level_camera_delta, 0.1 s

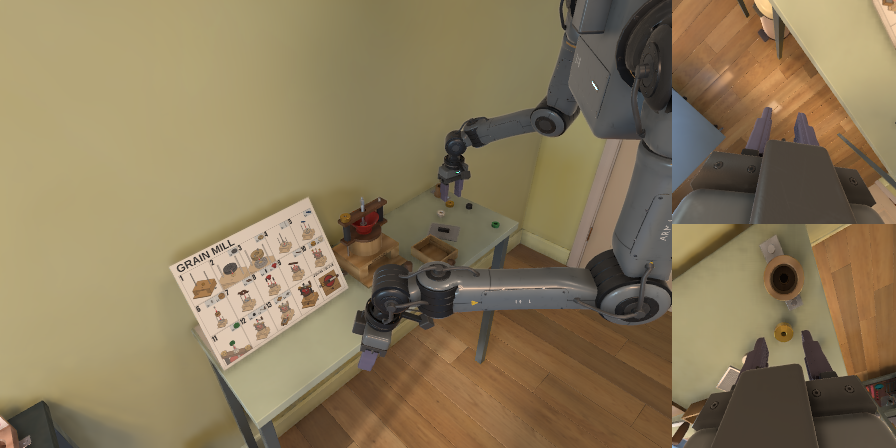R 347 861 1297, -1 100 1, 91 0 41, 49. L -1 741 538, -25 97 5, 19 0 98, 34. Base. Camera 908, -5 59 80, 100 9 0

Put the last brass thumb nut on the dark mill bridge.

R499515501500500499500 L500500500 B500500500
